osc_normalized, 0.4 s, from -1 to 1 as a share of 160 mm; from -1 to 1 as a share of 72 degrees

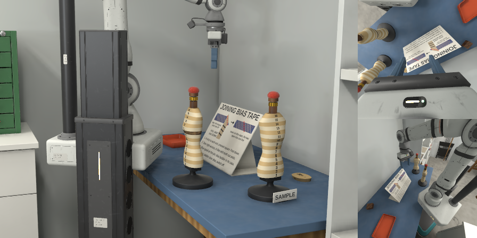R 158 -314 382, 0 1 -100, 99 11 0, 62. Base. Camera -1707 -551 495, 97 19 -17, 19 -98 1

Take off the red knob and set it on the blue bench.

[-0.610, -0.063, 0.068, -0.004, -0.002, -0.199, -0.12, 0.000, 0.000, 0.000]
